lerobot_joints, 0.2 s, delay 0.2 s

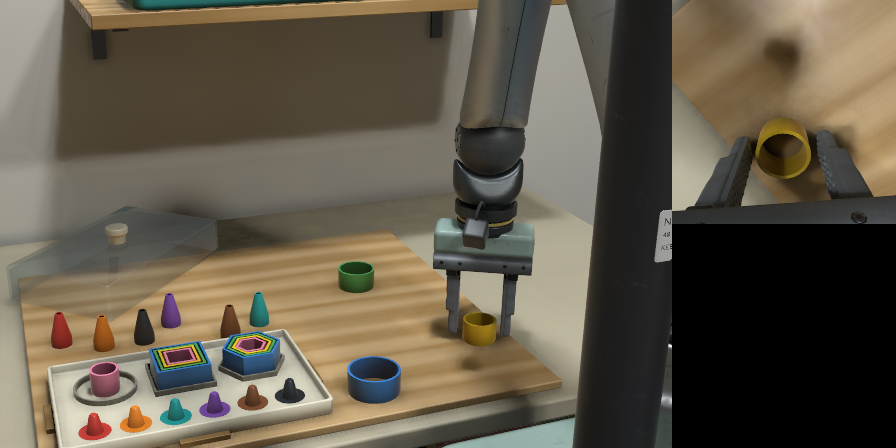R joints -18 22 -20 135 18 25 13, 392 -2 32, 0 0 -100, 50 86 0, 50. Torso joints 515. Base. Camera -519 507 537, 88 -32 -35, -34 -94 0
{"j1.pos": -17.6, "j2.pos": 21.7, "j3.pos": -19.9, "j4.pos": 135.2, "j5.pos": 17.5, "j6.pos": 25.2, "j7.pos": 13.4, "grip.pos": 45, "t1.pos": 515.4, "forward.pos": 0.0, "left.pos": 0.0, "turn_left.pos": 0.0}

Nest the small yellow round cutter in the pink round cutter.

{"j1.pos": -17.6, "j2.pos": 21.7, "j3.pos": -19.9, "j4.pos": 135.2, "j5.pos": 17.5, "j6.pos": 25.2, "j7.pos": 13.4, "grip.pos": 31, "t1.pos": 515.4, "forward.pos": 0.0, "left.pos": 0.0, "turn_left.pos": 0.0}
